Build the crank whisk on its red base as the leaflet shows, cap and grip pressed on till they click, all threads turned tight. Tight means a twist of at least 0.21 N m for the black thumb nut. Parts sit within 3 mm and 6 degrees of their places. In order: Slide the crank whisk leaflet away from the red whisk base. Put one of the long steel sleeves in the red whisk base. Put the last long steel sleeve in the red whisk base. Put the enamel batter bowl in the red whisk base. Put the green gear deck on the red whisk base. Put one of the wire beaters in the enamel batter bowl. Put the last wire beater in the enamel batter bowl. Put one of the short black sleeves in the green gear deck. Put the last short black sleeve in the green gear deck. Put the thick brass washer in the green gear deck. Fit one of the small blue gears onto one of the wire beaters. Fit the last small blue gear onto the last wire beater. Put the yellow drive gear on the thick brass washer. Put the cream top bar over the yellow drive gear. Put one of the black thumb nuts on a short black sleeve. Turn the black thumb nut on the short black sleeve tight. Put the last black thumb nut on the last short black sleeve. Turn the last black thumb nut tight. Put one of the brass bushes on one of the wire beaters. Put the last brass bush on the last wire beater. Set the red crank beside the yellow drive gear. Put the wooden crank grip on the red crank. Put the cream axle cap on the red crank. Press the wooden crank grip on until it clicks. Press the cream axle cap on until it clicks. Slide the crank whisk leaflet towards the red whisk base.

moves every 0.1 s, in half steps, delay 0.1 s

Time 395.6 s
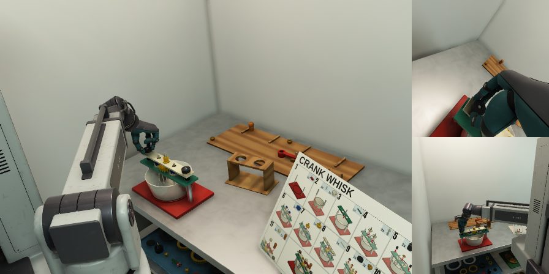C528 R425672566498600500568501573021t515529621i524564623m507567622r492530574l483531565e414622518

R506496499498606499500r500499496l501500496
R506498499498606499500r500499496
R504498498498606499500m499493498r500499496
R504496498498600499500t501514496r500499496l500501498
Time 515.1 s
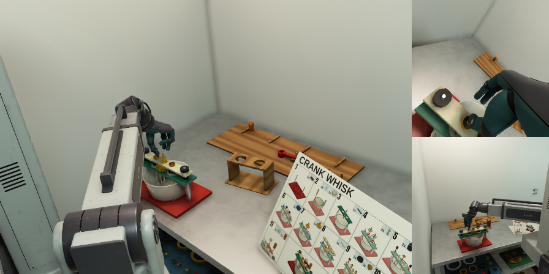C528 R439671560499600499560501580028t515526622i524569623m506569622r492531578l482532570e429621511

hold
R509486502
R516474503
R526472506t501500500
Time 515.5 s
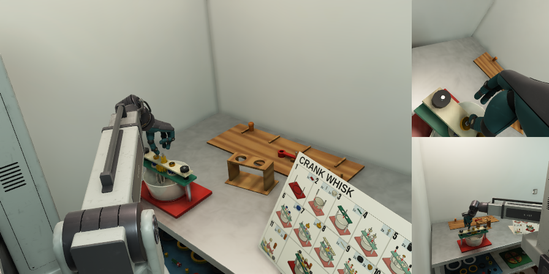C528 R440670560499600499560501580029t514525622i524569623m506569622r492531578l482532570e429621511

R532476508
R525484508
Rt500501500
hold
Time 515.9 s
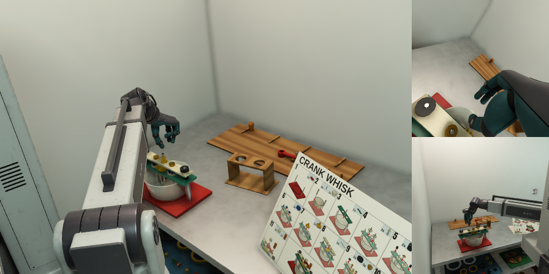C528 R444666562500600500560501580029t515525622i524569623m506569622r492531578l482532570e433617512

hold
R522504505t500497500i500503500m500504501
R545510511500502500500t500494500i500506500m500507501
R571514517t500494500m500506500
R587518523500504500500
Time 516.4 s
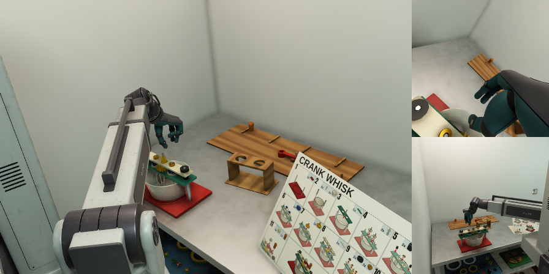C528 R449667563500600500560500580033t515524622i524572623m506572623r492531578l482532570e437617514

R599522524
R603522525500504500500
R605522527500506500500
R602522527501506498500
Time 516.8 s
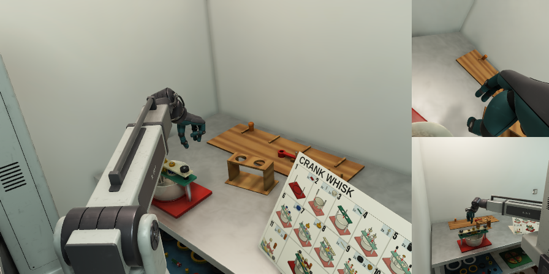C528 R468671569499600499562501578040t515520622i524575623m506575623r492531578l482532570e453621519

R605522527501504498500
R605522527501504498500
R605522527501506498500
R603522525
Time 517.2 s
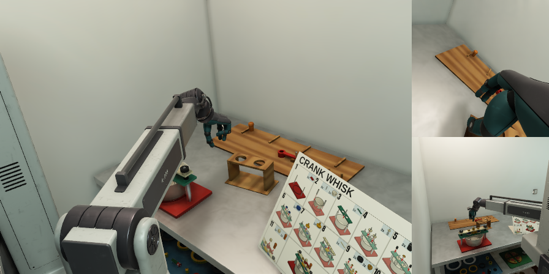C528 R490676575499600499565501576040t515520622i524575623m506575623r492531578l482532570e471625527

R605522527500504500500
R604522528500504500500
R604522528501506498500
R602522527
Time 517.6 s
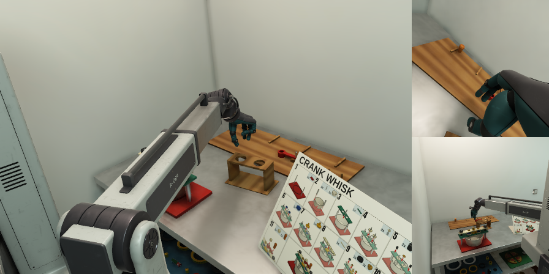C528 R512681581499600499567501574040t515520622i524575623m506575623r492531578l482532570e489629534

R603522525501504498500
R602522524501506498500
R590518522
R574516520500504500500
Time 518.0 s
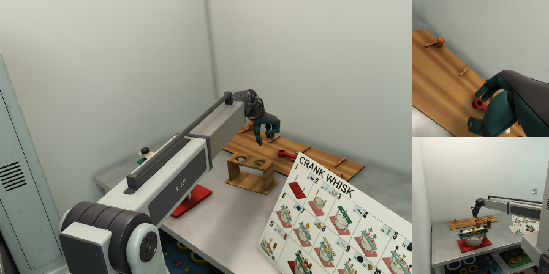C528 R534686587500600499570501571040t515520622i524575623m506575623r492531578l482532570e508634541

R554512513
R533506507
R519502502
hold
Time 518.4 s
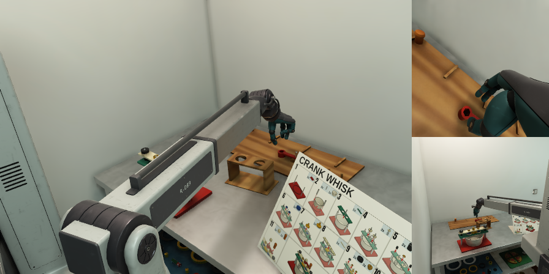C528 R546689590499600499571501570040t515520622i524575623m506575623r492531578l482532570e518636546

hold
hold
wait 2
R500498497
hold
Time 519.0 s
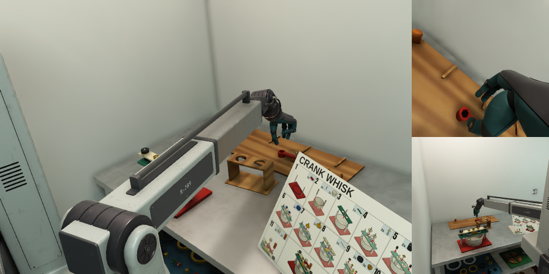C528 R547689590500600499571501570040t515520622i524575623m506575623r492531578l482532570e519636546

hold
R500500500
hold
R501504498
R503520500503500500500
